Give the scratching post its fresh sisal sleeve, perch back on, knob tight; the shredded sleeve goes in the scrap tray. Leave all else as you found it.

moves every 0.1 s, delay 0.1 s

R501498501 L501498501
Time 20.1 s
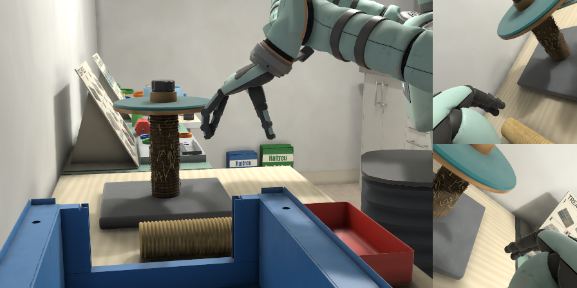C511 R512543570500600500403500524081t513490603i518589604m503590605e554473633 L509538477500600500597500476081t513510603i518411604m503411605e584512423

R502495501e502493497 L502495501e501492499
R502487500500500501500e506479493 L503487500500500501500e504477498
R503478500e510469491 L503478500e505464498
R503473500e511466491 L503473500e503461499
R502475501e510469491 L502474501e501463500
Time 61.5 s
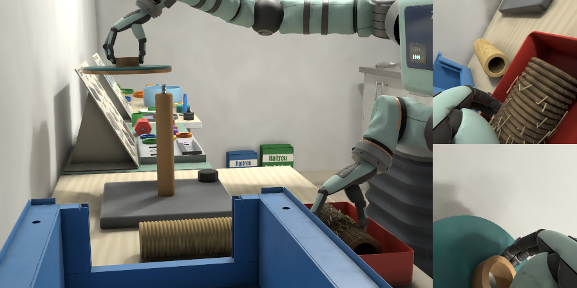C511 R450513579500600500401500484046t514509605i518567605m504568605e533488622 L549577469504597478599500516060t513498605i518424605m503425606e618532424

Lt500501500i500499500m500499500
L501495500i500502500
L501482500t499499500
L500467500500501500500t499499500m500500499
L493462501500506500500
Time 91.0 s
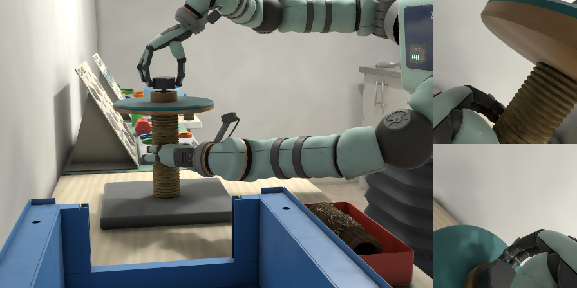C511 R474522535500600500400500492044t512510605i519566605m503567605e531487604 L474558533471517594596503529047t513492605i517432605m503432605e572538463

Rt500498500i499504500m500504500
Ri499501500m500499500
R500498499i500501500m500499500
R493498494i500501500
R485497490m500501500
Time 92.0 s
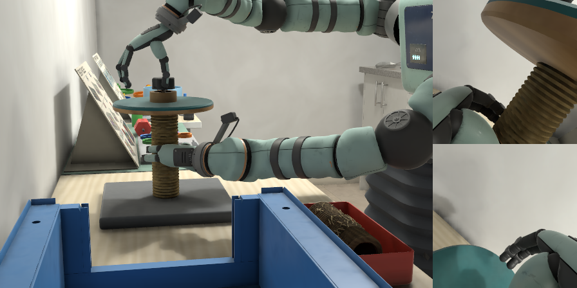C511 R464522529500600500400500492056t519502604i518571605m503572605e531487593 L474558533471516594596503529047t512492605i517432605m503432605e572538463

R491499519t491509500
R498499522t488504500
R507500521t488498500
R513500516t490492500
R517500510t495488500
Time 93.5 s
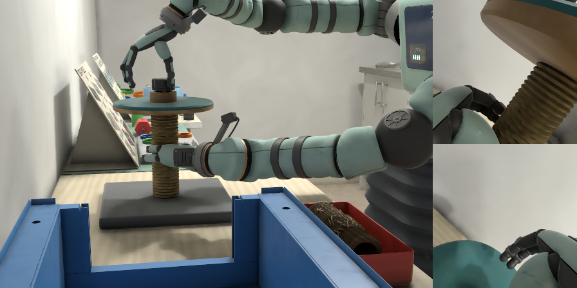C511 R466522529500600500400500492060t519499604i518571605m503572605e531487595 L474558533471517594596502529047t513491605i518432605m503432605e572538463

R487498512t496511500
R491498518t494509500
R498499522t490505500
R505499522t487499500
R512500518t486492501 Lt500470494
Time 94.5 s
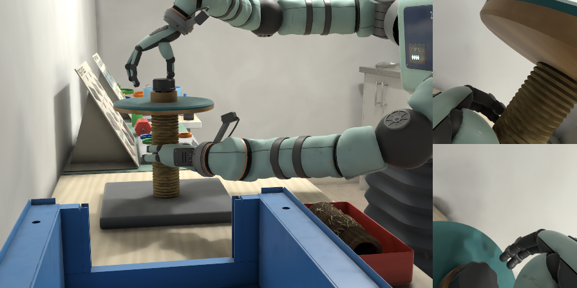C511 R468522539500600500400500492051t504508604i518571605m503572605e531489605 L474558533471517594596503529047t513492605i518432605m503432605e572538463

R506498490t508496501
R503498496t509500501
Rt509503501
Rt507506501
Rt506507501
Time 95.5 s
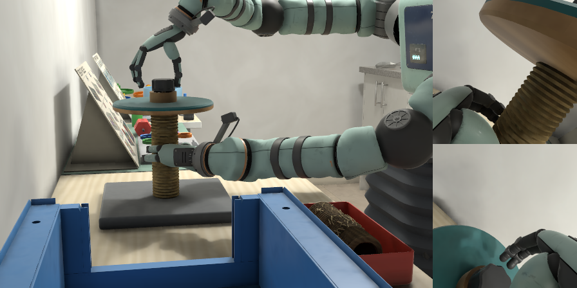C511 R471522535500600500400500492057t514501604i518571605m503572605e531489602 L474557533471517594596503529047t513492605i517432605m503432605e572538463

R499498495t502512500 Lt500471494i500518497
R496499488t501513500
R492499487t501514500 Lt500470493i500519496m501513497
R487499490t499515500 Lt500469493i500520496
R484499497t497515500
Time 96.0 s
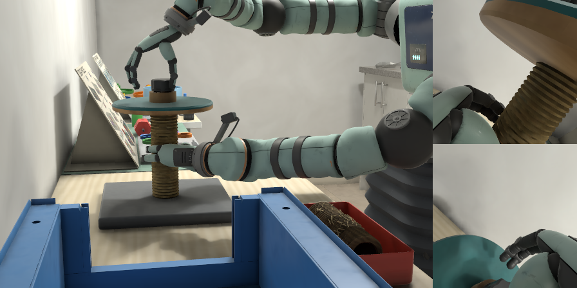C511 R468522530500600500400500492054t518505604i518571605m503572605e531488597 L474558533471517594596503529047t512491605i517431605m503431605e572538463

R484499505t495512500
R487498512t494507500
R491498517t493502500
R497498520t492497500 Lt500470493i500519496
R505499520t492492500
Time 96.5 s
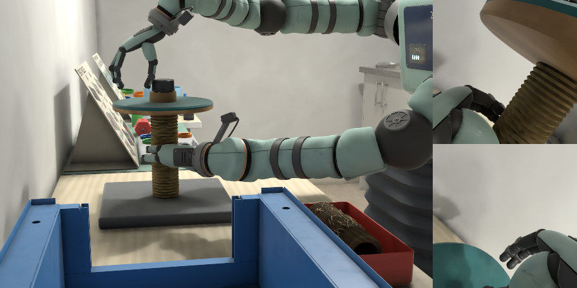C511 R461522533500600500400500492039t517520604i518571605m503572605e531488593 L474558533471516594596503529047t512491605i517432605m503432605e572538463

R512499516t493489500
R517499511t495485500 Lt500471494i500518497m501512497
R519500503t499483500
R519499495t502485500e500498505
R516499489t505488500
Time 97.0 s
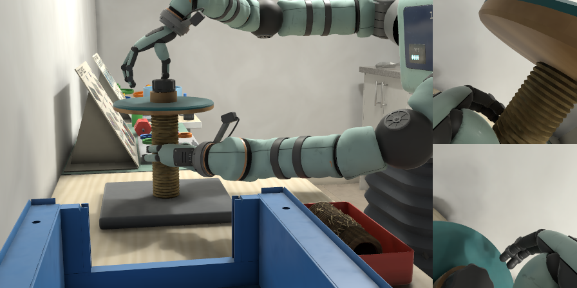C511 R467523540499600500400499492049t505510604i518571605m503572605e531490604 L474558533471517594596503529047t512492605i517432605m503432605e572538463

R512498485t507492500
R505498484t509497500
R499498483t509501500
R493498484500495500500t508504501
R489498486500487500500t505507501
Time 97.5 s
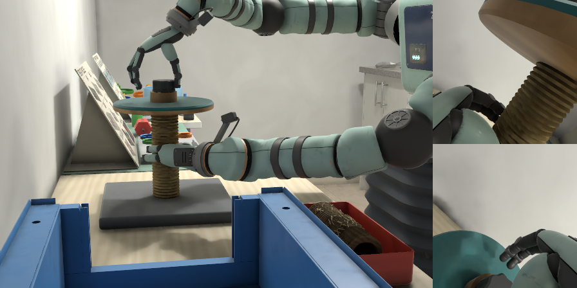C511 R470523532500600500400500491061t513498603i518571605m503572605e531488599 L474558533471517594596503529047t512492605i517432605m503432605e572538463

R486498492500483500500t502509501
R485499499499482501500t499510500
R485499506499482501500t495510500
R486499513500482501500t494508500
R495499518500482501500t491503500
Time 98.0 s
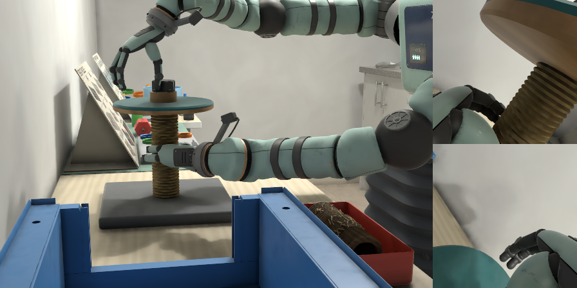C511 R463523528500600500407500464051t524508604i518571605m503572605e531489594 L474558533471516594596503529047t512492605i517432605m503432605e572538463

R506500521500481501500t490499500
R517500516500481500500t489494500
R525499506500481500500t492491500
R526499497499482500500t497489501
R524498491499482500500t502490501
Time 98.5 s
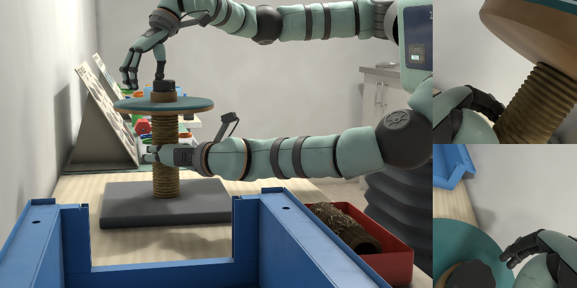C511 R466523535500600501425500434045t507514603i518571605m503572605e531493605 L474558533471517594596503529047t513492605i518432605m503432605e572538463

R521498486500482500500t507491501
R517499483500483500500t510496501 Lt500472494i500516497m500510498
R516499493500483499500t512501501 Lt500472495i500515498
R515498509500482499500t511505501 Lt500473495
R504498515500482500500t506506501
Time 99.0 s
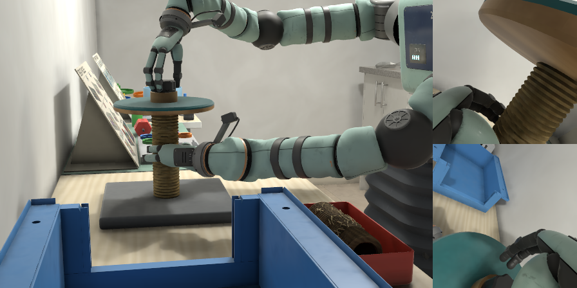C511 R477523531500600500454500411058t511501604i518571605m503572605e531496607 L474558533471517594596503529046t513492605i518433605m503433605e572538463

R492498511500483500500t501504500
R491499505500489499500t498503500
Rt498502500
hold
R502498501500500501500t499502500i500499500m500498500
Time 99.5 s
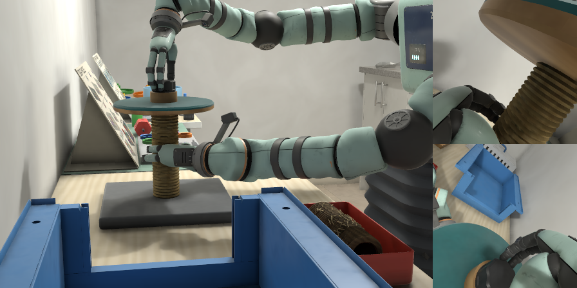C511 R474523535501600500473500404052t513506604i518571605m503572605e531497605 L474558533471517594596503529047t513492605i518432606m503432605e572538463

Rt500507500i500493500m500493500
Rt500512500i500489500m500488500 Lt500471494i500517497
Rt500504500i500498500m500499500
Rt501516497i499491498m500496499
Rt503532490i499480495m500491497
Rt504543482i499472491m500485495
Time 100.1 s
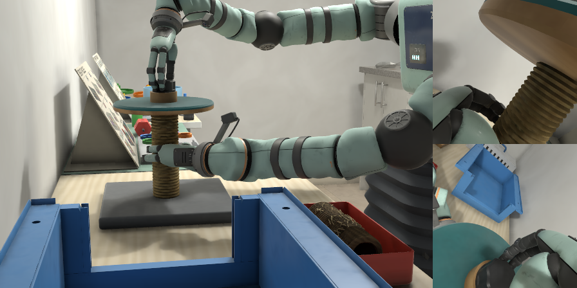C511 R474523535500600500473500404041t513513605i518566605m503566605e531497606 L474558533471517594596503529047t513492605i518432606m503432605e572538463

Rt504541483
Rt504542481i499470490m501483495
hold
Rt503540483i499471491
R502498500500501500500t502537485i499473492m501485496
R501498500500516500500t502534488i500476494m501487497
R501498500500535500500t501529491i500480495m501489497
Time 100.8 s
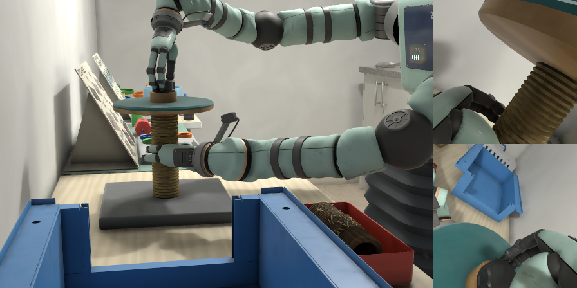C511 R474523535500600500469500405037t513515604i517564605m503565605e531497606 L474558533471517594596503529047t513492605i518432606m503432605e572538463

R501498500500544500500t503522495i500486497m501491498
R500498500500547500500t507521495i498487497m500491498
R499498501500548500500t511521496i498488498m499490498
R500498502500547501500t514524495i497488498m499489498
R502498501500496500500t516527493i497487497m499487497 L501498501
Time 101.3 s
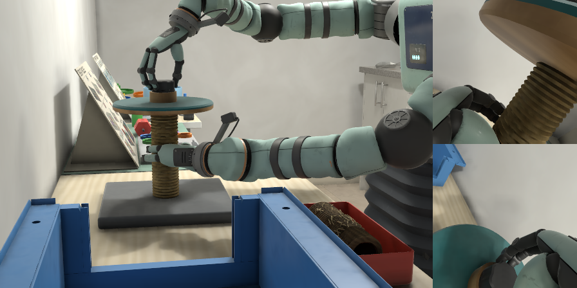C511 R475523534501600500410501457037t503515603i520561605m505567605e531492610 L474558533471516594596503529047t512491605i518432606m503432606e572538463

Rt518527493
hold
Rm499488497
hold
Rt510523494i498488497m500489497 L502498500t500476496i500515498m501510498
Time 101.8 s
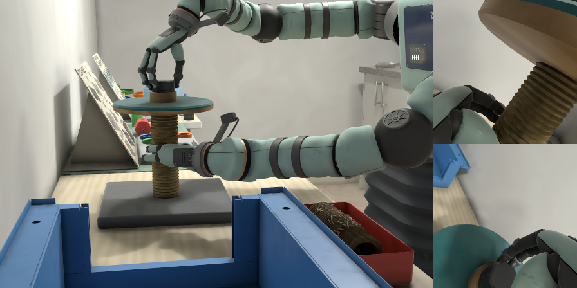C511 R475523534501600500416501445037t510514604i519562605m503566606e531492610 L474558534471517594596503529047t512492605i518432606m503432606e571538463

Rt505510499i499495499m501495499 Lt500490499i500506499m500504499
Rt500499500i500501500m501500500 Lt500501500i500499500m500499500
Rt500499500i500501500m500501500 Lt500501500i500499500
Rt501499500i500502500m500502500 Lt500502500i500499500m500499500
Rt501498500i500502500m500502500 L501498500500500500500t500502500i500498500m500498500
Rt501496500i500505500m500504500 Lt500504500i500496500m500496500
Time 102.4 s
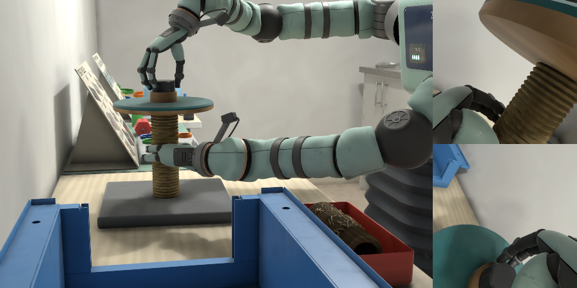C511 R475523534501600500416501446042t509512604i520565605m504568606e531492610 L474557533471517594596503529052t513494604i518429606m503430606e572538463

Rt502491500i499509500m500508500 Lt500508500i500490500m500491500
R501499500t502493500m500506500 Li500492500
Rt502496500i498505500m500502499 Lt500504500
R501497500t502499500 L502498500
R503486501 L505496490
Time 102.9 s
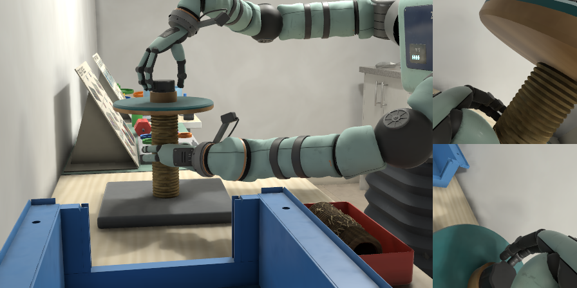C511 R475523534501600500415501447057t511504604i518574605m504574605e531492610 L474557533471517594596503529069t513502604i518420606m503421606e571538463

R505473504t501499500i500501500m500501500 L509494476i500499500m501498500
R515470513500502500500t500498500i500503500m500503500 L513492465t500501500
R526474525500505500500t500499500i500501500m500501500 L515491458t500502500i500498500m500497500
R533478533500506500500t500496500i500504500m500504500 L516490456t500503500i500497500m500497500
R535482536500506500500t500499500i500501500m500501500 L516490457
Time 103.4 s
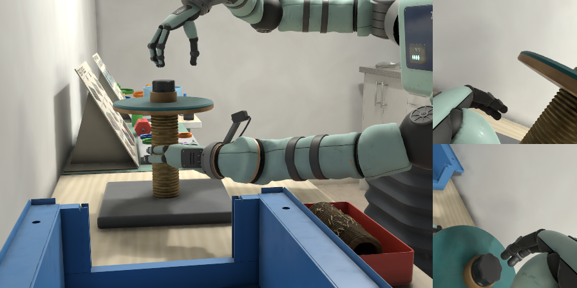C511 R482511542500600500413500451060t512503604i518576605m504576605e532486617 L479554516471517594596503529072t512503604i518418606m503418606e576535450

R531485532500505500500t500495500i500505500m500505500 L513492462t500503500i500497500m500497500
R524488525500504499500 L510494470
R515493515m500503500 L506495482
R506497506
hold
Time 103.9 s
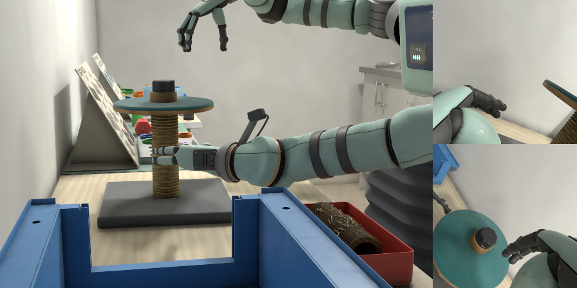C511 R495505554500600500410500457070t512498604i518581605m504581605e538481634 L484551500471517594596503529079t512507604i518415605m503415606e583526436

L501499501
hold
hold
hold
R501497501
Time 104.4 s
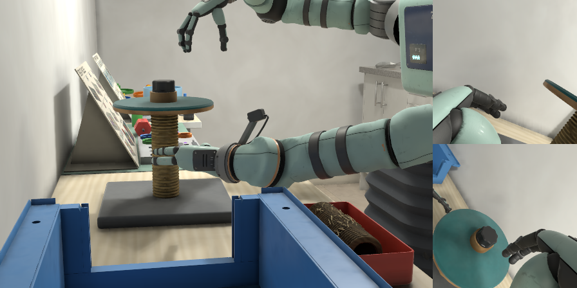C511 R495506555501600500410500457070t512498604i518581605m504581605e538480634 L484552500471517594596503529079t512507604i518415606m503415606e583526436

hold
hold
hold
hold
hold
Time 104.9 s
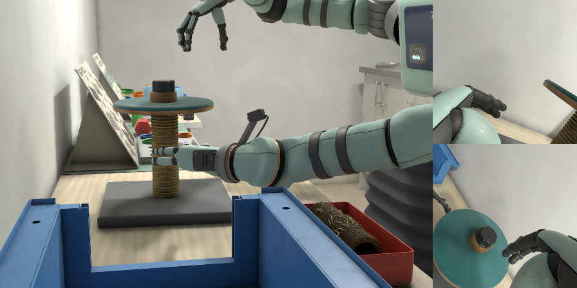C511 R495505555501600500410500457070t512498604i518581605m504581605e538480634 L484552500471517594596503529079t512507604i518415606m503415606e583526436

hold
hold
hold
hold
hold
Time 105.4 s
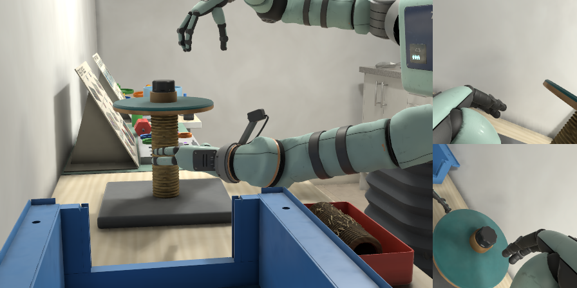C511 R495505555501600500410500457070t512498604i518581605m504581605e538480634 L484552500471517594596503529079t512507604i518415606m503415606e583526436

done
